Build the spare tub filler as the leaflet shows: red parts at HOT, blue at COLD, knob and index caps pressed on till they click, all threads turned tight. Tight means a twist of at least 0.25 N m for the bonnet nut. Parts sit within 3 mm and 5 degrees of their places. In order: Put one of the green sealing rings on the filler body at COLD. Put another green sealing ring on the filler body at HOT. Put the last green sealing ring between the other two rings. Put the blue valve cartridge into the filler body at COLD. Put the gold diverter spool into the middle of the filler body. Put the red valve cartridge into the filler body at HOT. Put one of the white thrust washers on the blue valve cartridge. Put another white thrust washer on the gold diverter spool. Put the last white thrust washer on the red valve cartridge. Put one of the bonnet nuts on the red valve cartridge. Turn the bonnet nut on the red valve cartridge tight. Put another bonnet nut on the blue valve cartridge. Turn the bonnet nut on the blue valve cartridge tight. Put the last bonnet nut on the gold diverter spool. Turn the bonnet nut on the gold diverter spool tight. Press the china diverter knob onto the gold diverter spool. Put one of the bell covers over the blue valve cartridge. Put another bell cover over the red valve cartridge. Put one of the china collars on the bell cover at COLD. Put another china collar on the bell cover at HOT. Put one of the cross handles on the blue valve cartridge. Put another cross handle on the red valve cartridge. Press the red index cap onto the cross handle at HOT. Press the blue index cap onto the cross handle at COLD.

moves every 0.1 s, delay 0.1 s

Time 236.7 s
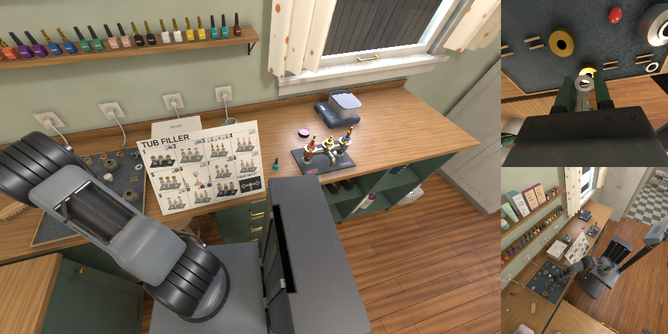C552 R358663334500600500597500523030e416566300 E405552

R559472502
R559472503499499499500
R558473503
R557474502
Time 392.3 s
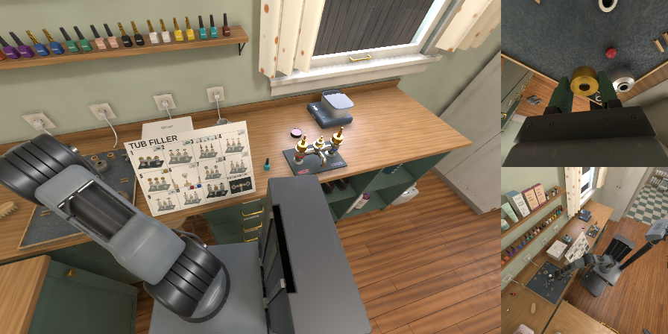C552 R356665338500600500542500591043e416567302 E405552

R557467490499496499500
R557467491499496499500
R556468491500496499500
R553469491500495499500
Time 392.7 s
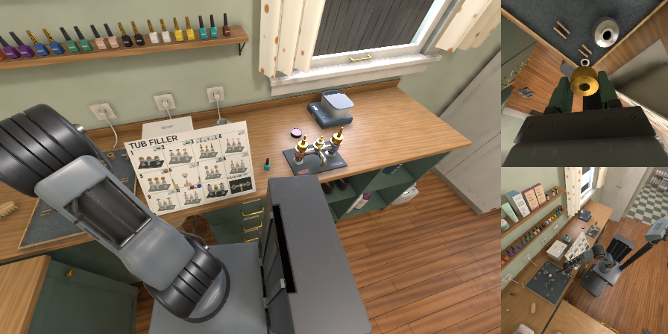C552 R381651334500600500537500593043e435549295 E405552

R547473492500496499500
R539478494499497499500
R527485496
R516490497500499499500
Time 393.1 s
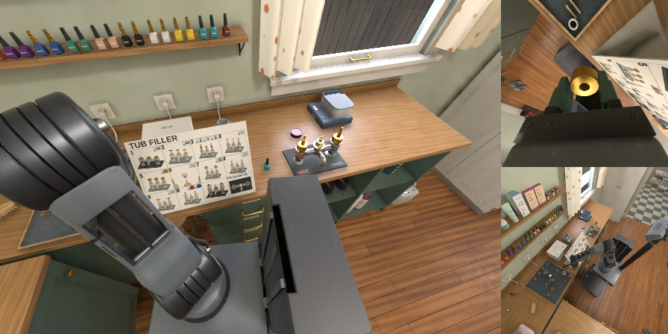C552 R401640331500600500531500595043e452539285 E405552

R507495499
R502498500
hold
hold
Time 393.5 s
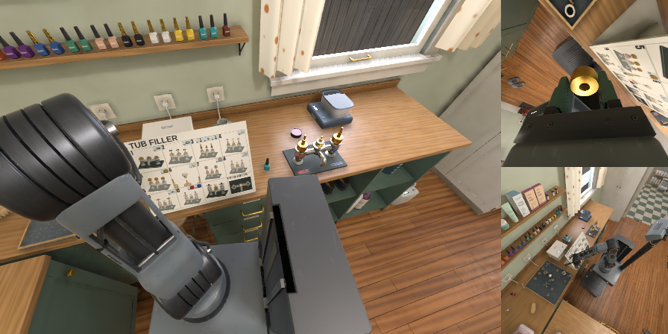C552 R405637330501600500530500595043e455538283 E405552

hold
B493500500
B480500501
B466500502
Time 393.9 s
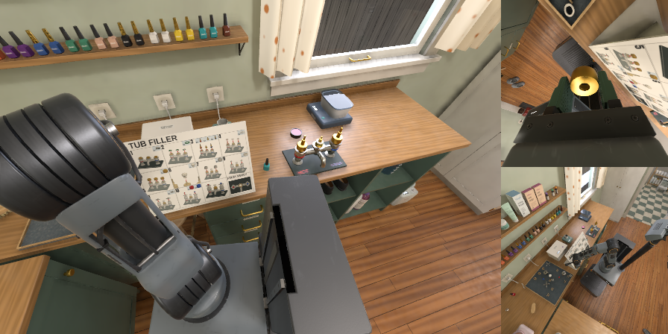C552 R405637330501600500530500595043e455538283 E405552

B454500503
B445500503
B440500503
B438500504
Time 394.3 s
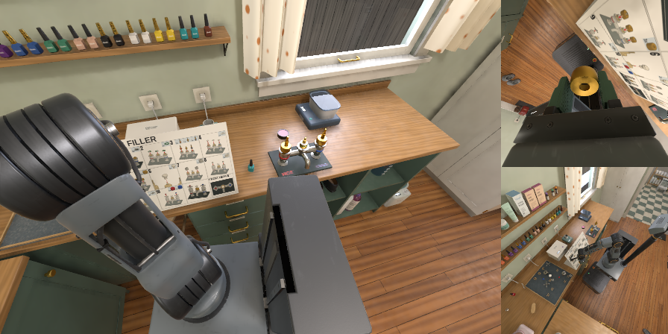C552 R405637330501600500530500595043e452538282 E405552

B440500504
B446500504
B455500503
B467500502
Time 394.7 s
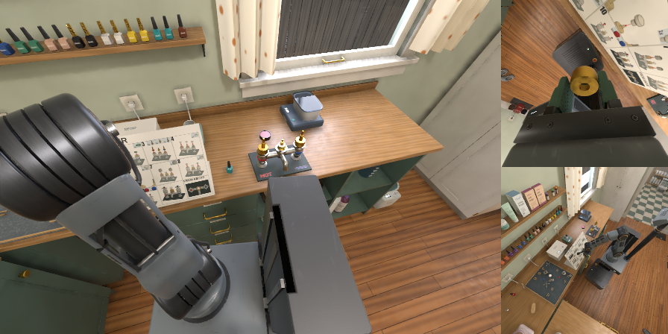C552 R405637330501600500530500595043e452538282 E405552

B480500501
hold
hold
hold
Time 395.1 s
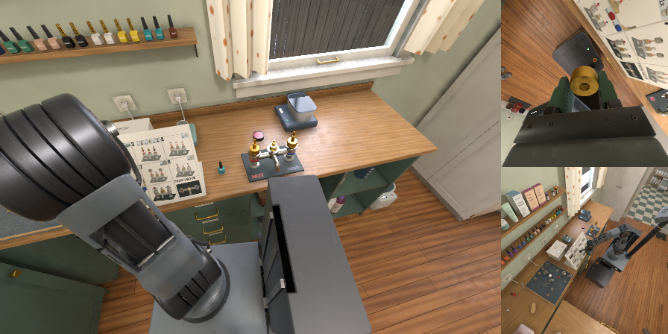C552 R405637330501600500530500595043e455538283 E405552

hold
hold
hold
R508499504500499500500
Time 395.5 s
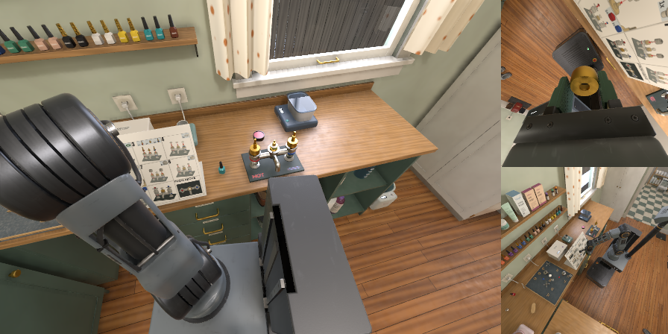C552 R405637330501600500530500595043e455538283 E405552

R519498508500498500500
R532497514500497500500
R542497519500496500500
R551496524500496500500
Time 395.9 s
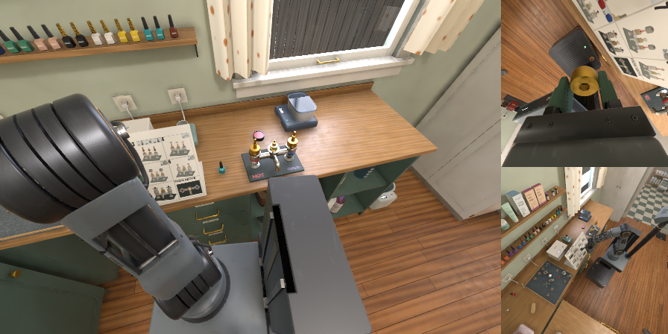C552 R415636334501600500527500596043e459538282 E405552

R555496526500497499500
R556496527500497499500
R557497527500497499500
R557496527500497500500
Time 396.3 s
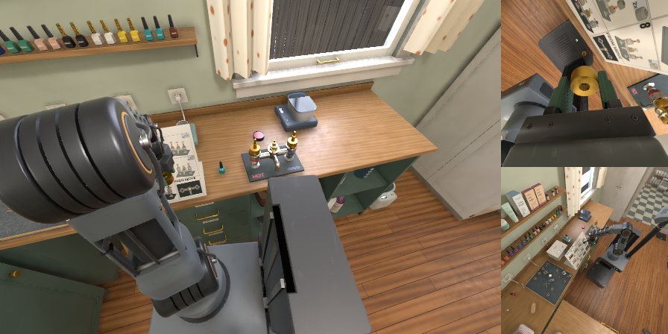C552 R438635345500600499522501598043e464537281 E405552

R557496527500497500500
R557497527500497499500
R557497528
R557497528501498499500
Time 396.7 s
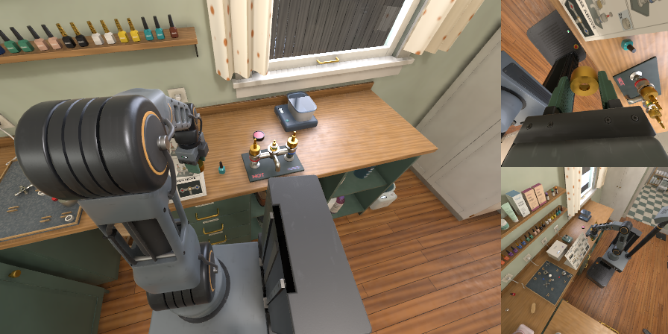C552 R462634356500600499518501598043e468537285 E405552

R556497527501497499500
R556497527
R556497529500498500500
R556499530500498500500
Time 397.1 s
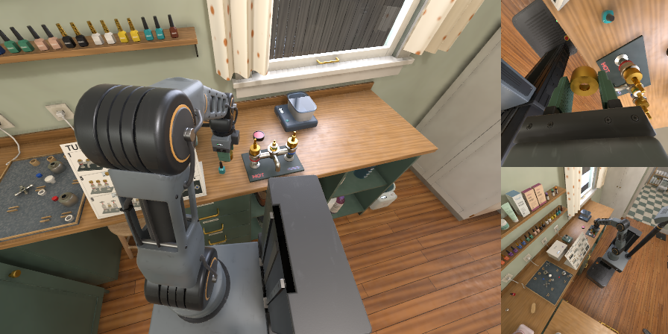C552 R483633366500600500515500599043e473540294 E405552

R556500530500497499500
R555502532500497499500
R553505534500497500500
R548511536500497500500
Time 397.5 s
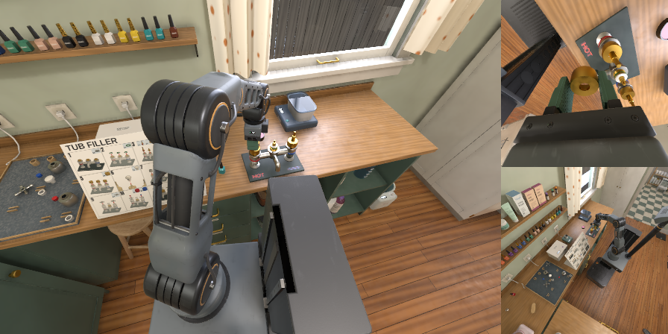C552 R509633381499600499510501599043e482546307 E405552

R542515537501497499500
R533517534501498499500
R524517529500498500500
R515514520500498500500
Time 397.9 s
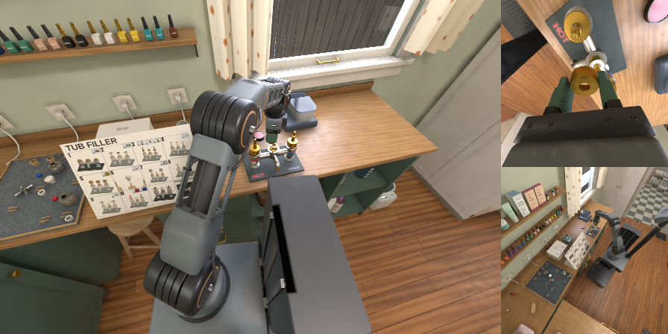C552 R526639395499600499506501600043e492559321 E405552

R509510512
R504505506
hold
hold
